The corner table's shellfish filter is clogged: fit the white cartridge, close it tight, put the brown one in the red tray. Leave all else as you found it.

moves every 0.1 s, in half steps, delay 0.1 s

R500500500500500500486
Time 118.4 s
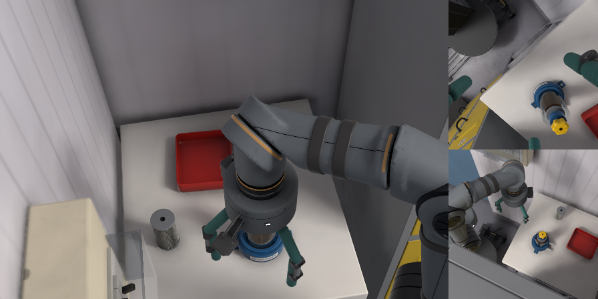C553 R501706356500600500401500486128e555631333

R500502507500526500500
R502504516500566500473
R502508533500592500500
R501512553500600500472
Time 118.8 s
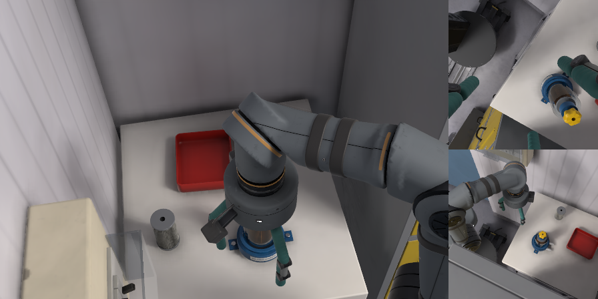C553 R501706358500600500402500518109e555631333

R503516569500602500500
R503518576500600500476
R503518579503598499500
R503520579503600499480
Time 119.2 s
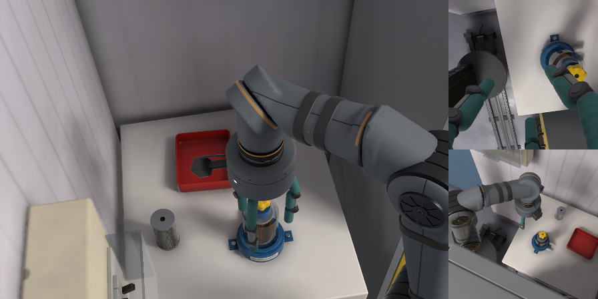C553 R502710373500600499441501581073e549632338

R504522574503600499500
R505522573503600499500
R504522560503600499500
R502522544503600499500
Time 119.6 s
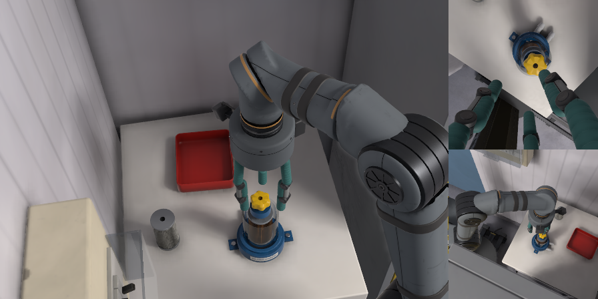C553 R503714389500600499513501599058e543634346

R500520526503600499500
R499516509503598499500
R500512500503572499500
R500504500502532501500
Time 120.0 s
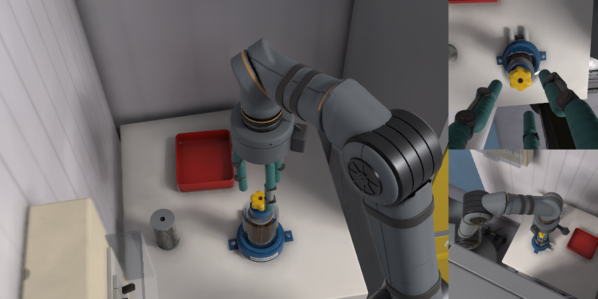C553 R503718394500600499576500565058e539635349

R500500500502508501500
hold
hold
R498502499
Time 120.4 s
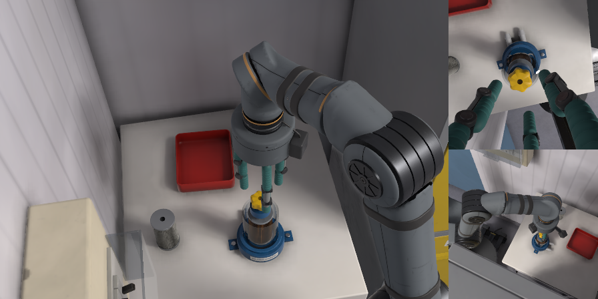C553 R503719394500600500581500559058e539635348

R497510505500502500500
R495520508500506500500
R495532508500506500500e496506517
R496538502500506500500
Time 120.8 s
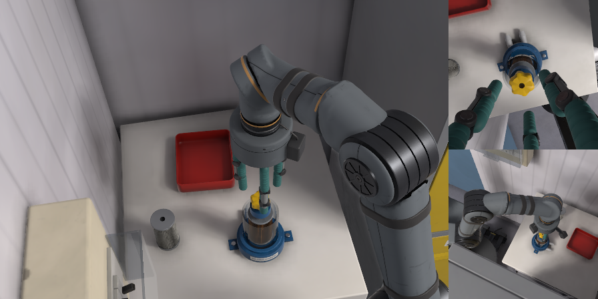C553 R502722395500600500582500557058e538636349

R500532500500506500500
R500522500500506500500
hold
hold
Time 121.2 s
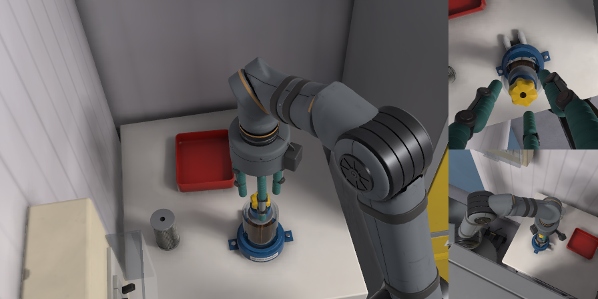C553 R501728395501600500585500553058e537637352

hold
R500500500500500500460
R500500500500500500460
R500500500500500500460
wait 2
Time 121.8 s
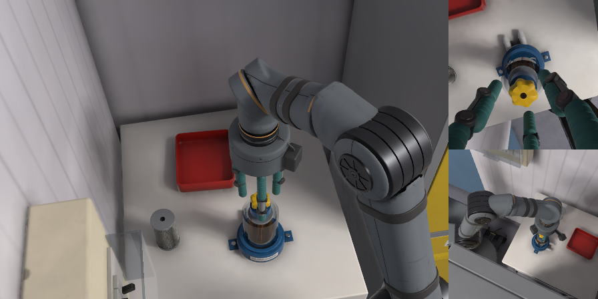C553 R501728395500600500585500553058e537637352

hold
R500500500500500500460
R500500500500500500460
R500500500500500500460
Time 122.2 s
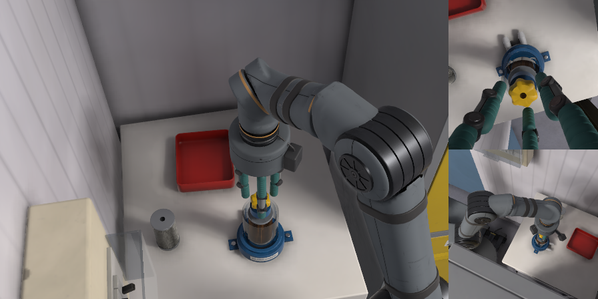C553 R502728395500600500585500553042e537637352

R500500500500500500490
R500500500500500500490
R500500500500500500490
hold
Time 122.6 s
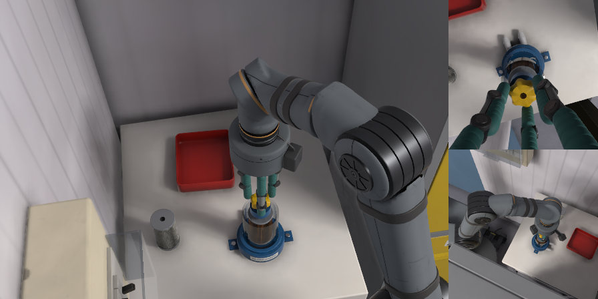C553 R501728395500600500585500553036e537637352

hold
hold
hold
R500500500500454500500
R500500500500408500500
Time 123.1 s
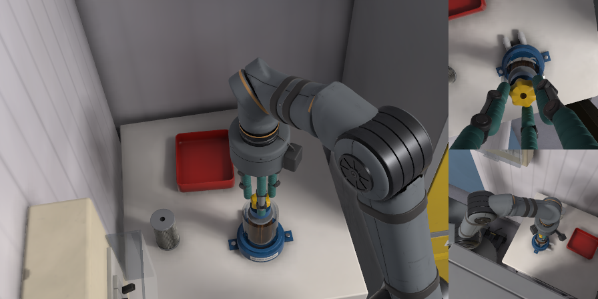C553 R501728395500600500583500556036e537637352

R500500500500392500500
R500500500500392500500
R500500500500390500500
R500500500500390500500
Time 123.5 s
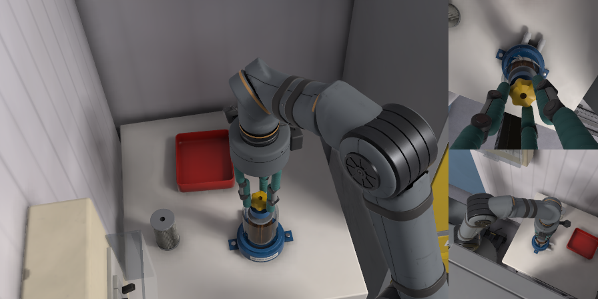C553 R502728395500600500516500599036e539637353

R500500500500390500500
R500500500500390500500
R500500500500390500500
R500500500500390500500
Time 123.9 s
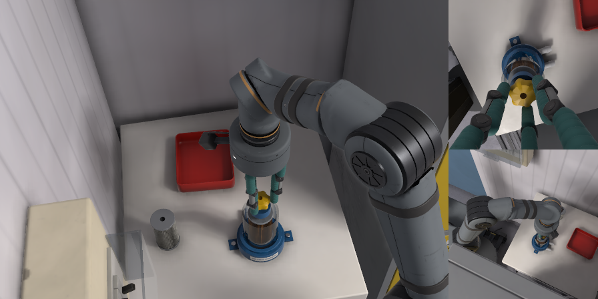C553 R502728395500600500439500579036e541637354

R500500500500390500500
R500500500500390500500
R500500500500392500500
R500500500500390500500
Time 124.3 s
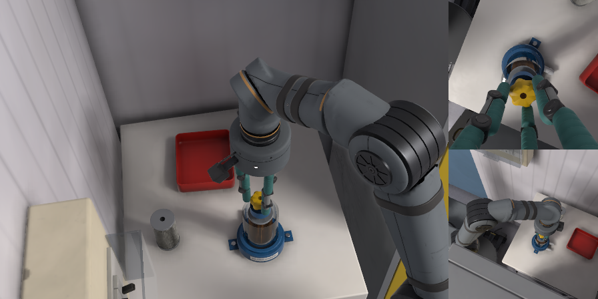C553 R502728395500600500400500508036e542638355

R500500500500390500500
R500500500500390500500
R500500500501390498500
R500500500501390498500
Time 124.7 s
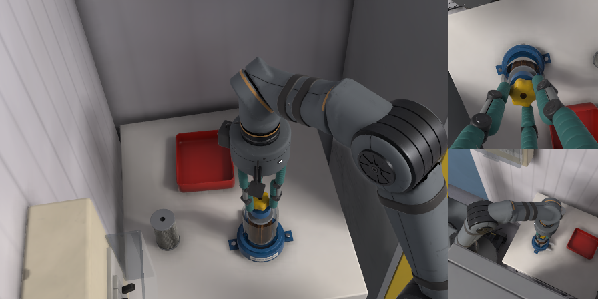C553 R502728395500600500426500433036e543639356

R500500500500390500500
R500500500500390500500
R499500502500390500500
R499500502500390500500
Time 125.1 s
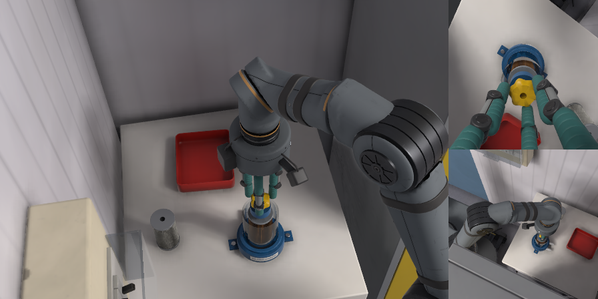C553 R502728395500600500499500400036e544639356

R499500502500390500500
R499500502500392500500
R499500502500390500500
R499500502500390500500
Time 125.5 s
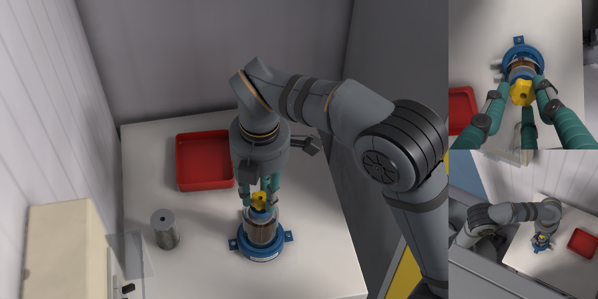C553 R502728395500600500573500431036e544640357

R499500502500390500500
R499500502500398500500
R499500502500436500500
hold
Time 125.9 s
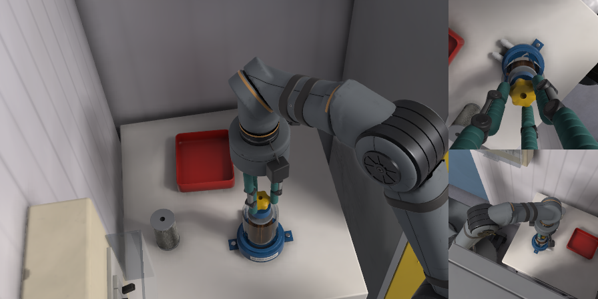C553 R502728395500600500600500501036e545641357

hold
hold
R499500502500500500510
hold
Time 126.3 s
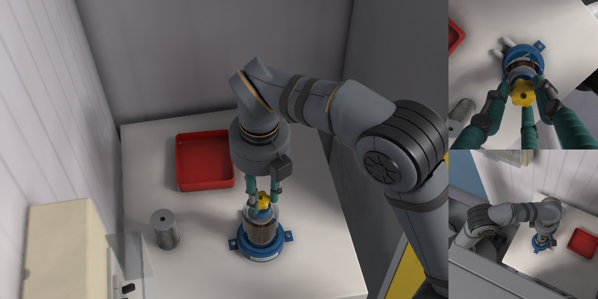C553 R502728395500600500600500505036e545641357

hold
hold
R501500498500524500500
R501500498500566500500
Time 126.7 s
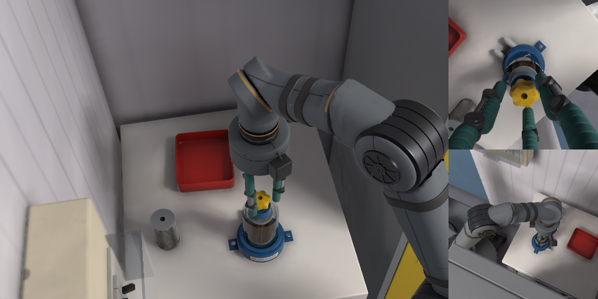C553 R501728395500600500600500503046e545641357

R500500500500596500500
R500502500500606500500
R500500500500608500500
R500500500500606500500
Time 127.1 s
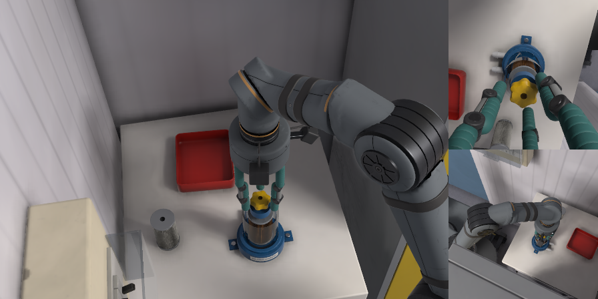C553 R502728395500600500578500438046e544640357

R500500500500606500500
R500500500500606500500e503502499
R500500500500606500500
R500500500500606500500
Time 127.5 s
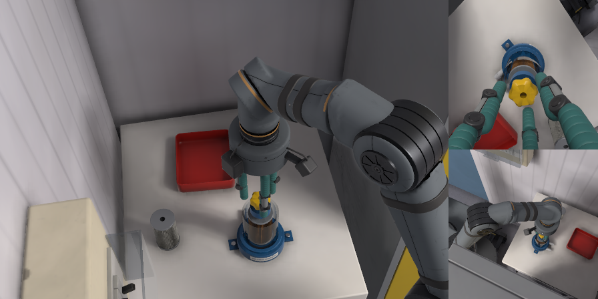C553 R501728395500600500510500400046e544640356

R500500500500608500500
R500500500500606500500
R500500500500606500500
R500500500500608500500
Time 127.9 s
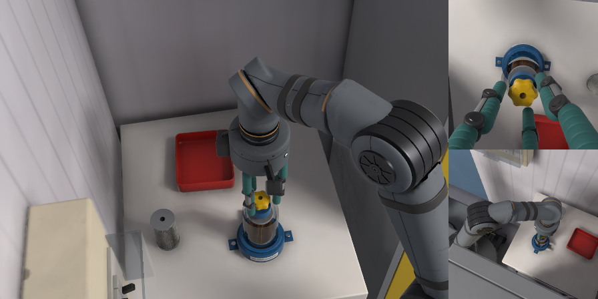C553 R501728395500600500435500424046e543639356

R499500497500606500500
R501500498500606500500
R500500500500606500500
R500500500500606500500
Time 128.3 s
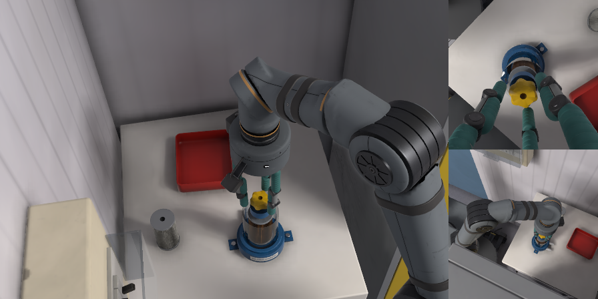C553 R502728395500600500400500494046e542639355

R500500500500606500500
R500500500500606500500
R500500500501606498500
R498500499501608498500
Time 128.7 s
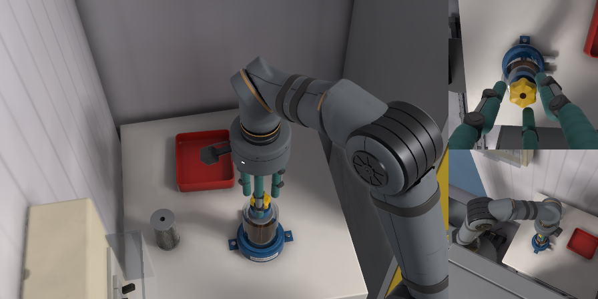C553 R502728395500600499426500567046e541638354

R498500499500606500500e499498497
R500500500500606500500
R502500501500582500460
R500500500500536500460
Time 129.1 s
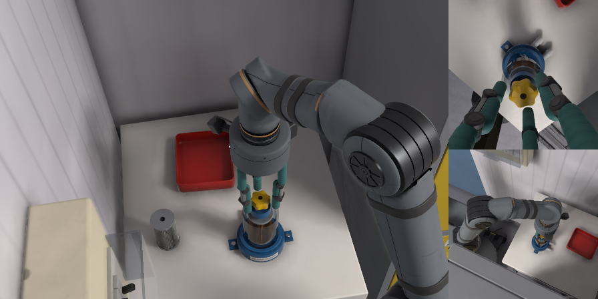C553 R502728395500600500495500600046e540637354

R498500499501502498460
R500500500501492498462
R500500500500470500500
R500500500500430500500
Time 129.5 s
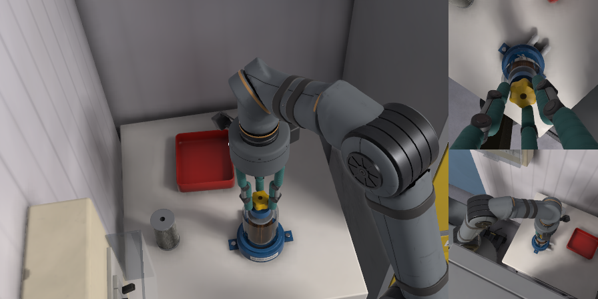C553 R501728395500600500498500600035e540637353

R500500500500402500500
R500500500500392500500
R500500500500390500500
R500500500500392500500
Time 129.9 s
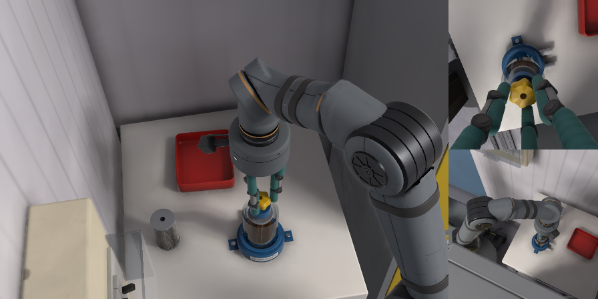C553 R502728395500600500432500574035e541638354

R500500500500392500500
R500500500500392500500
R500500500500392500500
R500500500500392500500
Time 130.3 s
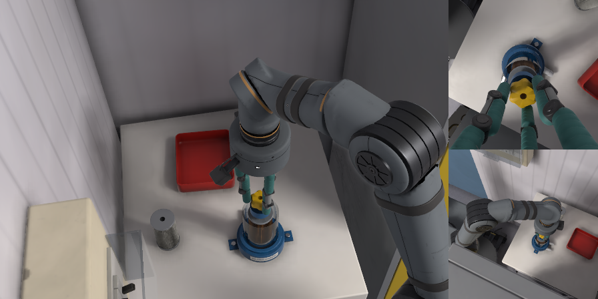C553 R502728395500600500400500502035e542638355

R500500500500392500500
R500500500500392500500
R500500500500392500500
R500500500500390500500
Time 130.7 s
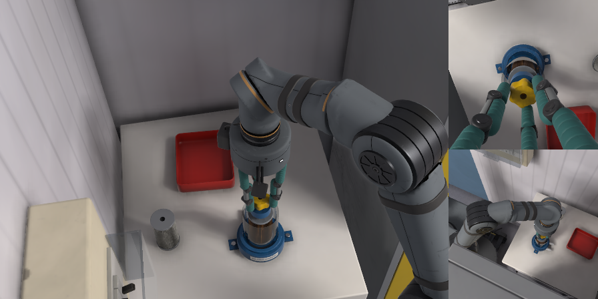C553 R502728395500600500430500429035e543639355

R500500500500392500500
R500500500500392500500
R500500500500392500500
R500500500500392500500
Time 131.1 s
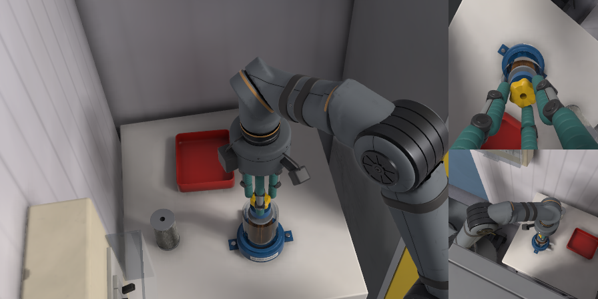C553 R502728395500600500504500400035e544639356

R500500500500390500500
R500500500500390500500
R500500500500392500500
R500500500500392500500
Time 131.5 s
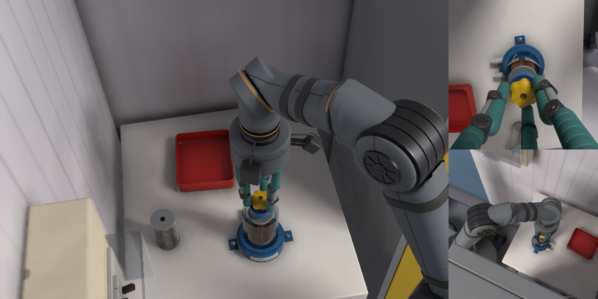C553 R502728395500600500576500434035e545640357

R500500500500392500500
R500500500500392500500
R500500500500416500500
R500500500500460500500
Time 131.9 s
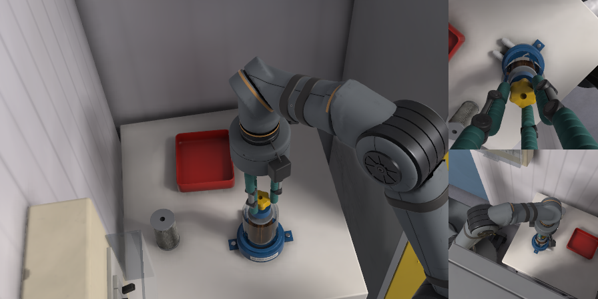C553 R502728395500600500600500508035e545641357

R500500500500490500500
hold
hold
R500500500500500500511
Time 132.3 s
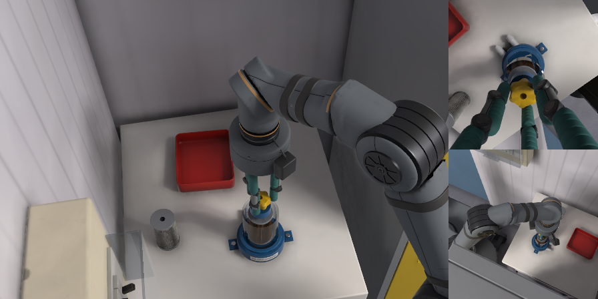C553 R502728395500600500598500517035e545641357

hold
hold
hold
R500500500500526500500
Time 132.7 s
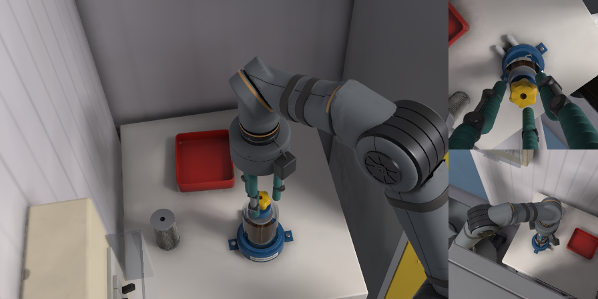C553 R502728395500600500598500518046e545641357

R500500500500568500500
R500500500500598500500
R500500500500608500500
R500500500500610500500
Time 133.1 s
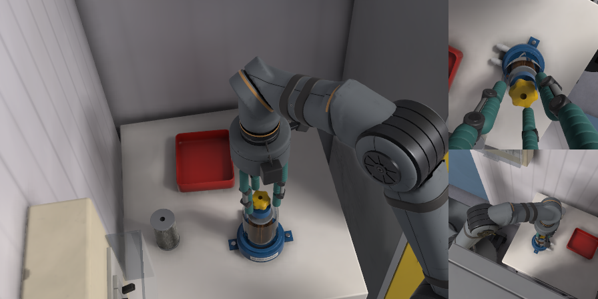C553 R502728395500600500594500465046e545640357

R500498500500610500500
R500498500500610500500
R500500500500610500500
R500502500500610500500e500500500
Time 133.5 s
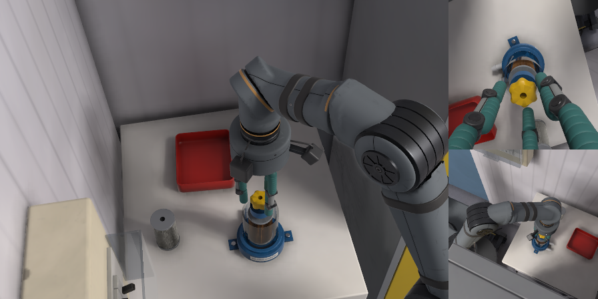C553 R502727395500600500537500407046e544640356

R500500500500608500500
R500500500500608500500
R500500500500610500500
R498500499500610500500
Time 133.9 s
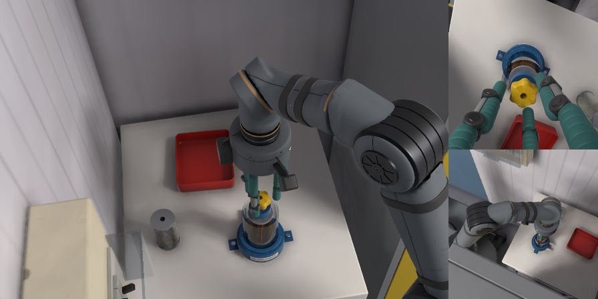C553 R502728395500600500458500409046e544639356

R500500500500610500500
R500500500500608500500
R500500500500610500500
R500500500500610500500
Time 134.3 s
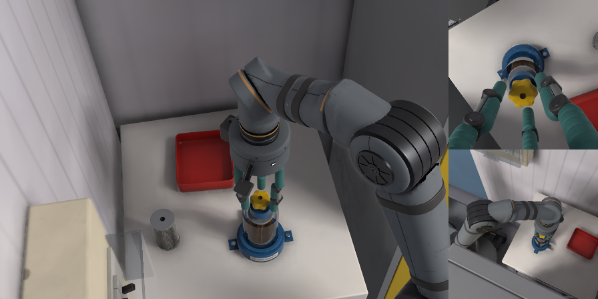C553 R501728395500600500405500469046e543639355

R500500500500610500500
R500500500500608500500e501500498
R500500500500608500500
R502500501500608500500
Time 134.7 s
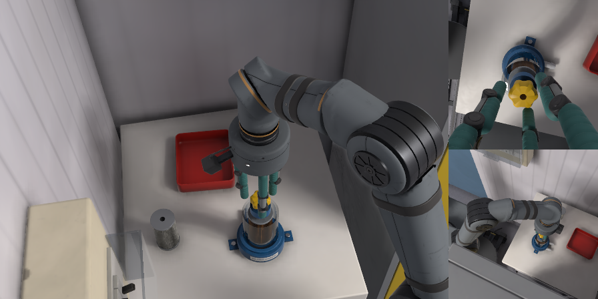C553 R501728395500600500413500549046e542638355

R498500499500608500500
R498500499501610498500
R501500498501610498500
R501500498500584500460
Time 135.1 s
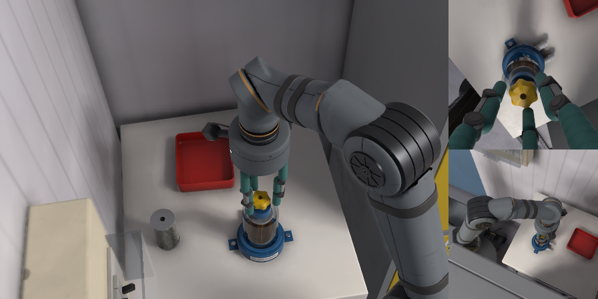C553 R501728395500600500477500597046e540638354

R500500500500536500460
R500500500500504500460
R500500500500494500460
R500500500500470500500
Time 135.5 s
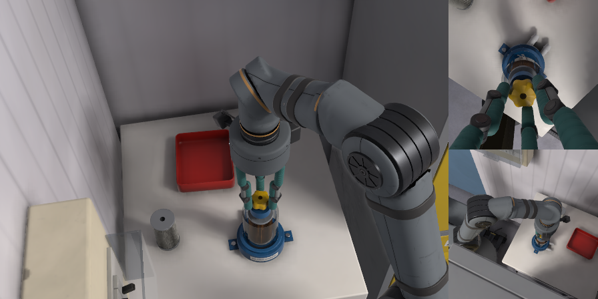C553 R502728395500600500502500600036e540637353

R500500500500428500500
R500500500500400500500
R500500500500392500500
R500500500500392500500
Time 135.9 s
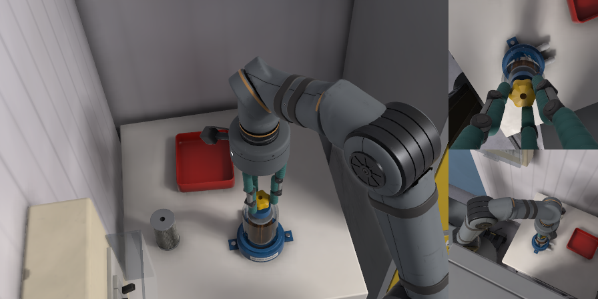C553 R502728395500600500449500586035e540638354

R500500500500392500500
R500500500500392500500
R500500500500392500500
R500500500500392500500
